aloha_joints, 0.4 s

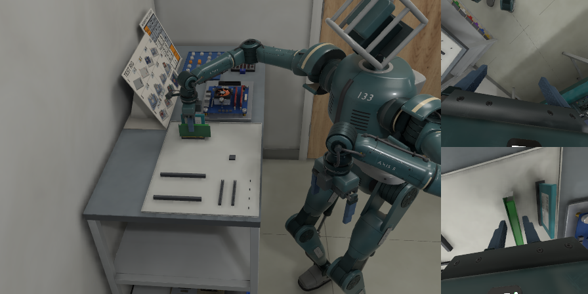R joints 69 75 -75 82 -95 85 42, 444 -504 917, 0 0 -100, -57 -82 0, 34. L joints 106 58 -84 108 105 -105 53, 413 262 1115, 0 0 -100, 0 100 0, 110. Torso joints 411. Base. Camera 1015 811 1916, -37 -70 -62, -87 50 -4
[1.850, 1.009, -1.470, 1.892, 1.826, -1.839, 0.925, 1.00, 1.207, 1.302, -1.302, 1.439, -1.654, 1.482, 0.733, 0.31, 0.411, 0.000, 0.000, 0.000]

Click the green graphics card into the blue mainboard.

[1.850, 1.009, -1.470, 1.892, 1.826, -1.839, 0.925, 1.00, 1.198, 1.300, -1.305, 1.436, -1.655, 1.468, 0.732, 0.31, 0.411, 0.000, 0.000, 0.000]
